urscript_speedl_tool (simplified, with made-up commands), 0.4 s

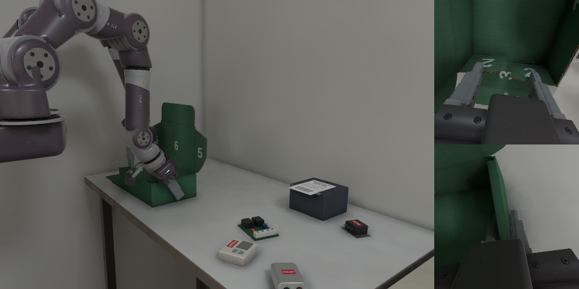R -122 351 997, 43 84 33, 61 0 -79, 13. L -263 295 1170, 1 100 2, -80 1 -60, 71. Base. Camera 375, 0 19 98, 100 0 0

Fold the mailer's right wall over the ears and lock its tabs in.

right: speedl(in_tool([0.003, 0.002, -0.003, 0.00, 0.00, 0.00]), a=5)
right: rq_move(227)
left: speedl(in_tool([-0.002, 0.002, -0.030, -0.01, 0.00, -0.03]), a=5)
left: rq_move(56)
set_base([0.000, 0.000, 0.000])
